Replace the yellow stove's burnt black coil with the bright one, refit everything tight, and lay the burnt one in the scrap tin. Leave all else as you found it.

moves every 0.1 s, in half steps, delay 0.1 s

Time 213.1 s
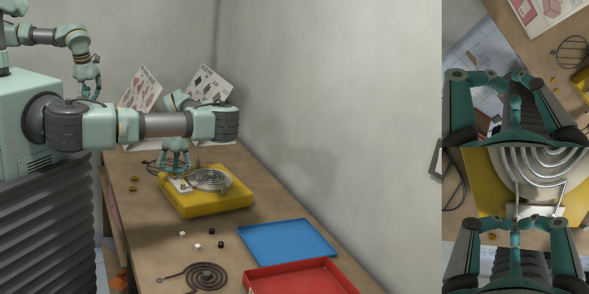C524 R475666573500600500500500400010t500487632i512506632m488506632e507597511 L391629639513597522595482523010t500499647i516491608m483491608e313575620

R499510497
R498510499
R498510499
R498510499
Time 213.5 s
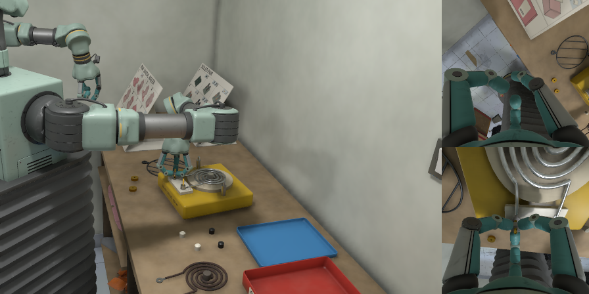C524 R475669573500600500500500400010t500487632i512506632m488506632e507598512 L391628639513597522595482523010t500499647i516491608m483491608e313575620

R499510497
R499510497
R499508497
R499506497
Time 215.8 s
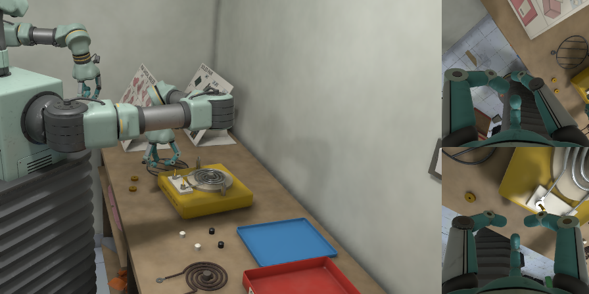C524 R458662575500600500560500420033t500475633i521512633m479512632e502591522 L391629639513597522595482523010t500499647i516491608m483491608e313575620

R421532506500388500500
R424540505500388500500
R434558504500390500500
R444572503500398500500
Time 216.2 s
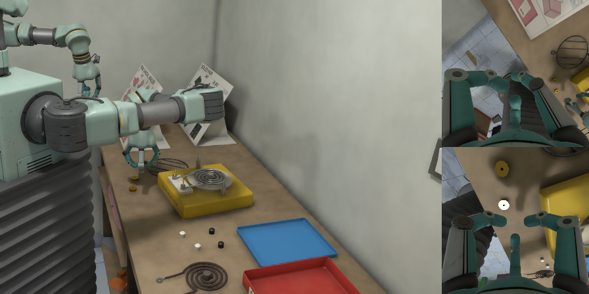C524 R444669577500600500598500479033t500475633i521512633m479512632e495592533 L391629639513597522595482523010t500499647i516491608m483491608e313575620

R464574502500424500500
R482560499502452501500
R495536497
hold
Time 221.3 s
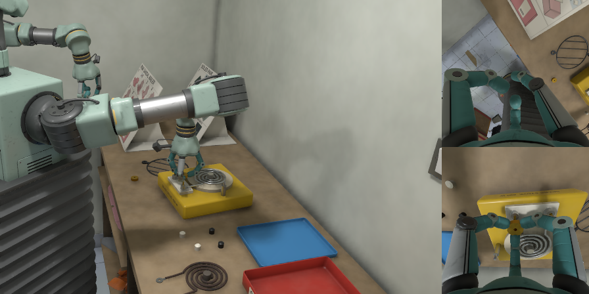C524 R483662558500600500513500599020t500481631i516508632m484509631e509574499 L391629639513597522595482523010t500499647i516491608m483491608e313575620

R499510497
R499512497
R498512499
R498510499
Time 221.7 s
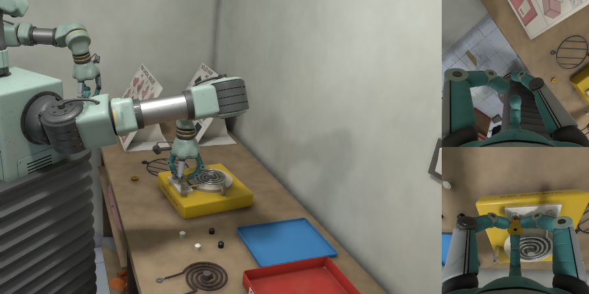C524 R483664558500600500513500599020t500481631i516508632m484509631e509575499 L391628639513597522595482523010t500499647i516491608m483491608e313575620

R498510499i490494493
R498510499
R498510499
R498510499
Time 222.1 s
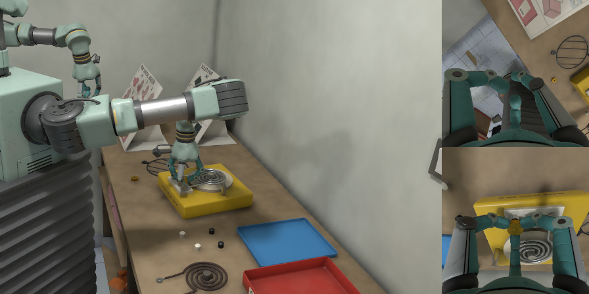C524 R483667558500600500513500599020t500481631i516508632m484509631e510577500 L391628639513597522595482523010t500499647i516491608m483491608e313575620

R498508499
hold
hold
R498498499500514500500
R500498500500534500500
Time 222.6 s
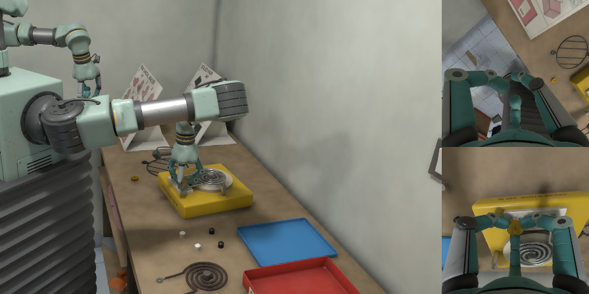C524 R483668557500600500513500599020t500481631i516508631m484509631e510578500 L391628639513597522595482523010t500499647i516491608m483491608e313575620

R500498500500558500500
R498498499500578500500
R498498499500602500500
R498498499500622500500
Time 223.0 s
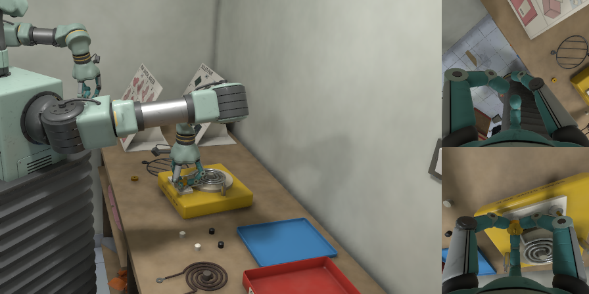C524 R483668557500600500549500587020t500481631i516507631m484509631e510580499 L391628639513597522595482523010t500499647i516491608m483491608e313575620

R498498499500634500500
R498498499501638498500e503522499
R498498499501638498500
R498498499501638498500
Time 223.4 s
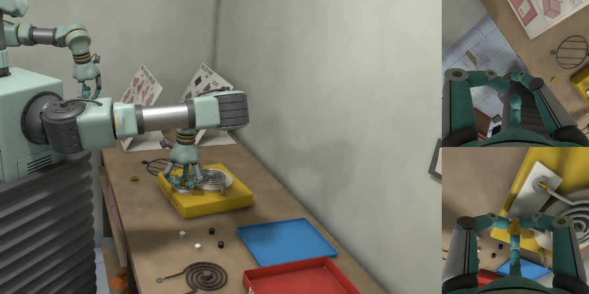C524 R483668557500600500598500522020t500481631i516508631m484509631e511584498 L391628639513597522595482523010t500499647i516491608m483491608e313575620

R498498499502640501500
R498498499502640501500i490495494m508495496
R500498500500638500500e501520498
R498498499500638500500
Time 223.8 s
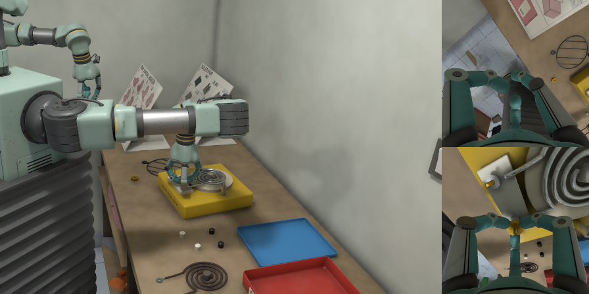C524 R483668557500600500585500447020t500481631i516508631m484509631e512588496 L391629639513597522595482523010t500499647i516491608m483491608e313575620

R497498501500638500500
R498498499500640500500
R500498500500638500500
R498498499500640500500
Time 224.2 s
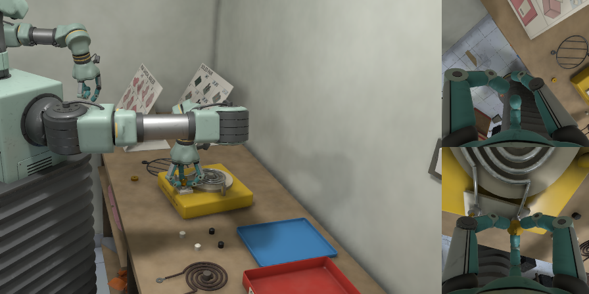C524 R483668557500600500503500400020t500482631i516508632m484509631e512593495 L391628639513597522595482523010t500499647i516491608m483491608e313575620

R498498499500638500500
R498500499500638500500
R500500500500638500500e498520503
R500498500500640500500
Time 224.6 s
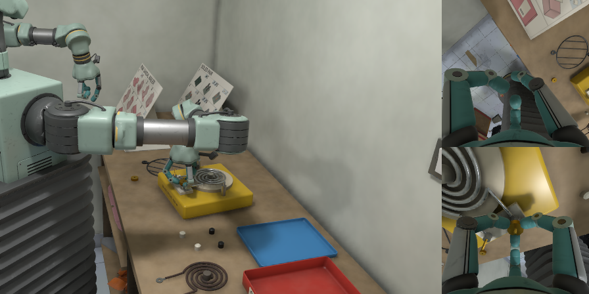C524 R483668557500600500425500434020t500482631i516508632m484509631e512598494 L391628639513597522595482523010t500499647i516491608m483491608e313575620

R500498500500640500500
R500500500500638500500
R498500499500638500500
R498500499500638500500
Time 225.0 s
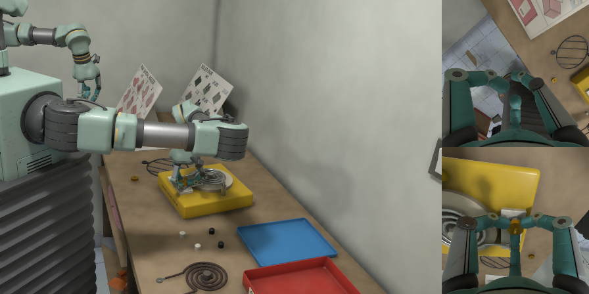C524 R483668557500600500401500516020t500482631i516508632m484509631e512602493 L391629639513597522595482523010t500499647i516491608m483491608e313575620

R498500499500640500500
R498498499500638500500
R498498499500638500500
R498500499500630500500
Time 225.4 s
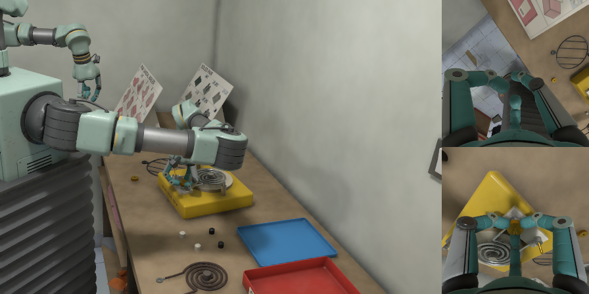C524 R483668557500600500441500581020t500481631i516508632m484509631e511607493 L391629639513597522595482523010t500499647i516491608m483491608e313575620

R498500499500590500500
R498498499500544500500
hold
hold
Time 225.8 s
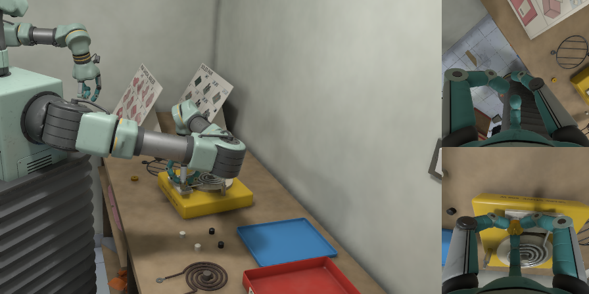C524 R483668557500600500498500600020t500481631i516508632m484508631e511611493 L391628639513597522595482523010t500499647i516491608m483491608e313575620

hold
R498498499500496500500t500503498i495498497m504497497
R498496499500484500500t500501500i499500500m501500500
R498496499500444500500t500499500i501501500m499501500
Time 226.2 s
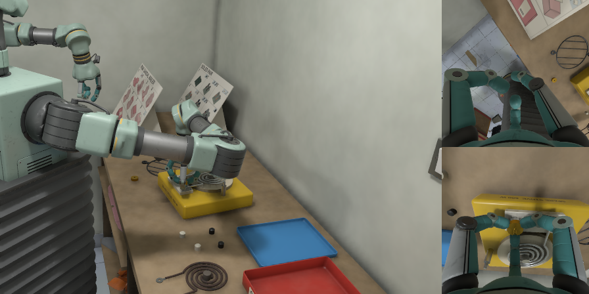C524 R483668558500600500495500600021t500481632i516508632m483508632e511611493 L391628639513597522595482523010t500499647i516491608m483491608e313575620

R498496499500402500500t500497500i502501500m498502500e504468509
R500496500500372500500t500496500i503501500m498502500
R498496499500364500500
R498496499500362500500t500499500
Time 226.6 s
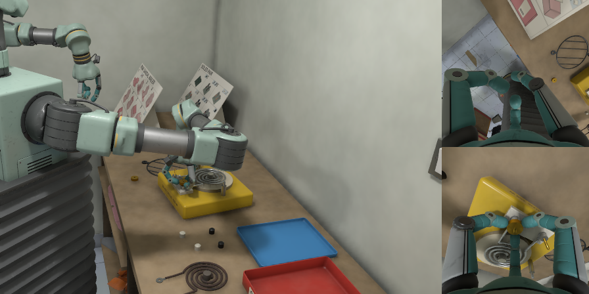C524 R483668558500600500440500580027t500477632i519510632m481510632e511606493 L391629639513597522595482523010t500499647i516491608m483491608e313575620

R499498497500360500500
R499498497500360500500i501501500m499501500
R499498497500362500500
R498496499500362500500i501501500
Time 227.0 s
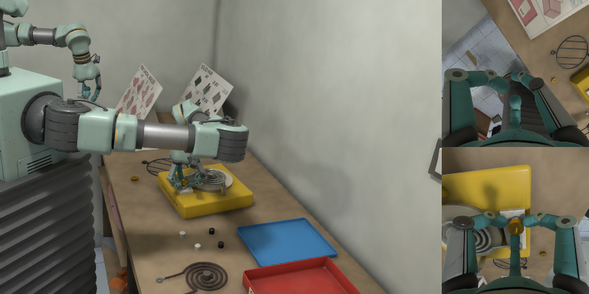C524 R483668558500600500400500493029t500477632i520510632m480511632e512600494 L391628639513597522595482523010t500499647i516491608m483491608e313575620

R498496499500362500500t500499500i501501500
R498496499500360500500
R498498499500360500500t500499501i500501500m499501501
R498498499500360500500
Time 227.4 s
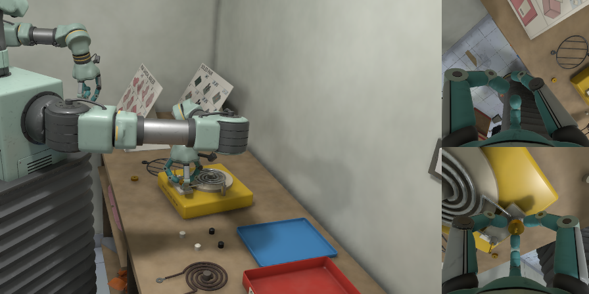C524 R483668558500600500442500419031t500476632i521511632m480511632e512596495 L391628639513597522595482523010t500499647i516491608m483491608e313575620

R498498499500362500500e500472512
R499496497500362500500
R499496497500362500500
R499498497500362500500
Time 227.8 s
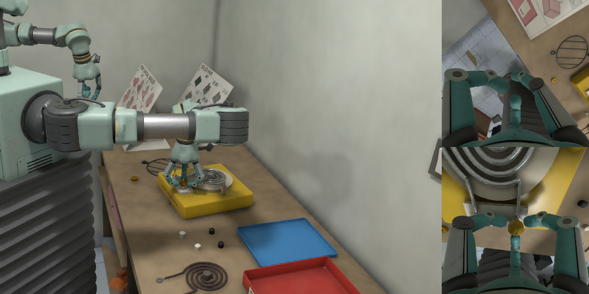C524 R483668558500600499526499403032t500476633i521512632m479512633e512591496 L391628639513597522595482523010t500499647i516491608m483491608e313574621

R498498499502362501500
R498498499502362501500
R498498499500360500500
R498496499500360500500e494470513
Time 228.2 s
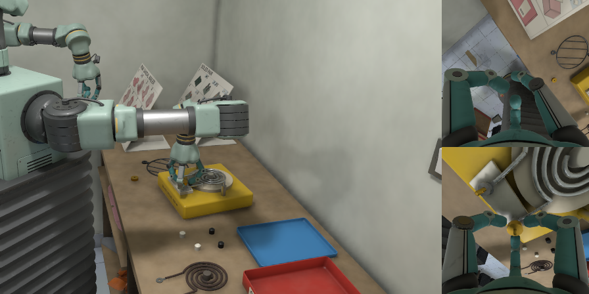C524 R483668558500600500591500458032t500476633i521512632m479512633e511587497 L391629639513597522595482523010t500499647i516491608m483491608e313575621

R498496499500360500500
R498496499500362500500
R497496498500362500500
R498498496500362500500
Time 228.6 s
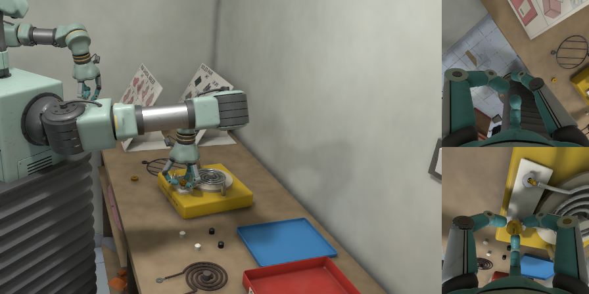C524 R483668558500600500590500544032t500476633i521512632m479512633e510582498 L391628639513597522595482523010t500499647i516491608m483491608e313575620

R499498497500362500500
R499498497500362500500
R498498499500368500500
R498498499500410500500
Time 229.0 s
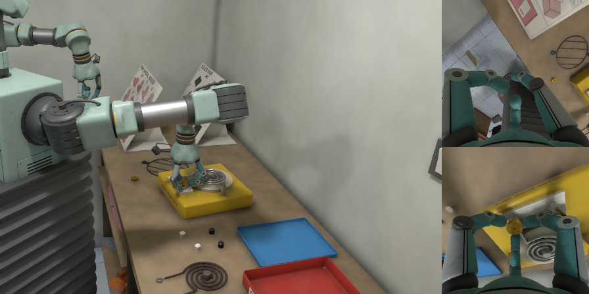C524 R483668558500600500524500597032t500476633i521512632m479512633e510578500 L391628639513597522595482523010t500499647i516491608m483491608e313575620

R498496499500456500500
hold
hold
hold
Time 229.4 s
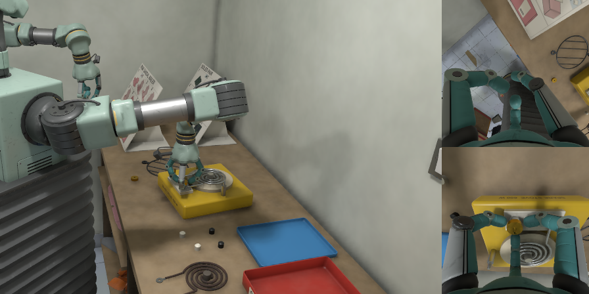C524 R483668558500600500505500600032t500476633i521512632m479512633e509578500 L391629639513597522595482523010t500499647i516491608m483491608e313575620

R498498499500504500500t500505500i496498500m505497500
R498500499500510500500
R498500499500522500500t500505500i496498500
R498498499501540498500t500499500i496498500m505497500
R500498500501574498500i498499500m501500500
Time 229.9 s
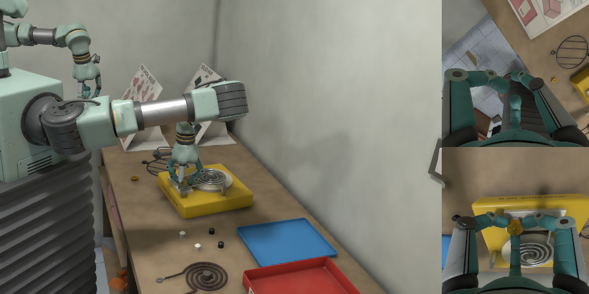C524 R483668558500600500511500599024t500480633i517510632m483510633e510578500 L391628639513597522595482523010t500499647i516491608m483491608e313575620

R498498499500606500500t500502498i496498498m504497497e504510498
R499498497500628500500t500506496i493496495m507495494
R498498496500634500500t500509495i491495493m509493492
R498498496500636500500m509492493
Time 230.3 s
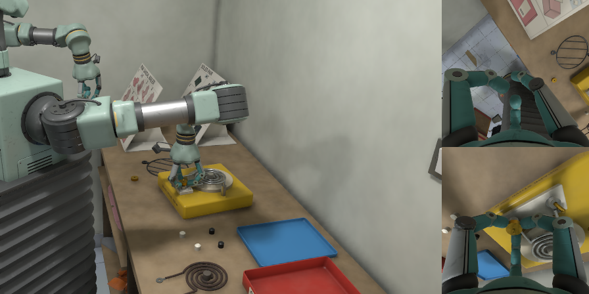C524 R483668558500600499572500569021t500480632i515509632m485510632e510581499 L391628639513597522595482523010t500499647i516491608m483491608e313575620

R497496498500636500500
R497494498500636500500i493495495
R497494498501636498500
R496496500501636498500
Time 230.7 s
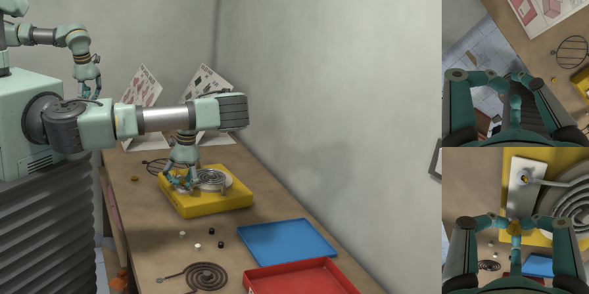C524 R484668557500600499600500490020t500480632i514509631m486510632e511585497 L391629639513597522595482523010t500499647i516491608m483491608e313575620

R496496500501636498500
R496496500500636500500
R496496502501636498500
R496494502501636498500t500506497m508491494e502520501
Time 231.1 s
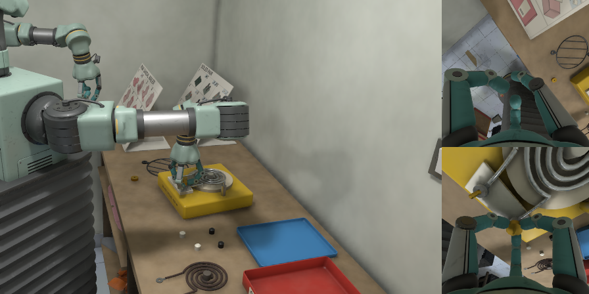C524 R484669557500600499557500418020t500481631i514509631m486510632e512590496 L391628639513597522595482523010t500499647i516491608m483491608e313575620

R496494502501636498500
R498496503503634499500
R498496503500634500500
R498496503500636500500
